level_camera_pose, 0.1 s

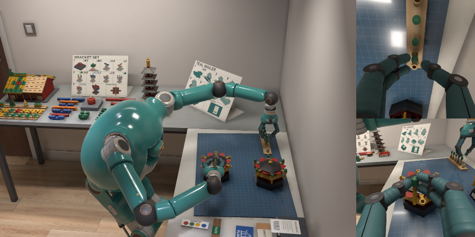R 132 1088 1484, 9 17 98, 99 3 -10, 7, tips 0 -14 145, 12 10 145, -12 8 147. L 453 1163 1801, 1 100 0, 100 -1 -8, 17, tips 0 18 146, 12 -17 146, -12 -17 146. Base. Camera 2008, -2 50 87, 100 3 0
R533772621509517598599503490007t500500500i500500500m500500500 L613791700501600500600499492017t500500500i500500500m500500500 B500500500

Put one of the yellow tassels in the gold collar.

R536773623508505600600501492000t500506498i500498499m500494498
